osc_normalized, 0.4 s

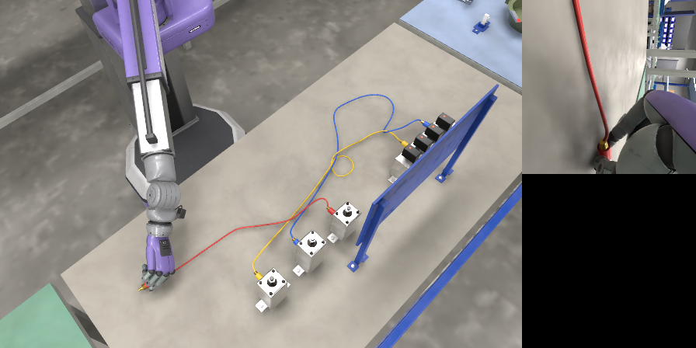R 710 -440 12, -7 -74 -67, 100 -8 -2, 0, tips 14 39 121, 15 66 123, 7 36 86, -9 31 77, -18 32 70. Base. Camera 1171 -386 1053, -43 30 -85, 63 78 -4

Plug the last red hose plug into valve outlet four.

[0.000, 0.004, -0.003, 0.000, 0.000, 0.000, 1.00, -0.006, 0.004, 0.004, -0.001, -0.013, -0.004, 0.000, -0.007, -0.016, 0.001, -0.008, -0.026, 0.007, -0.003, -0.032, 0.000, 0.000, 0.000]
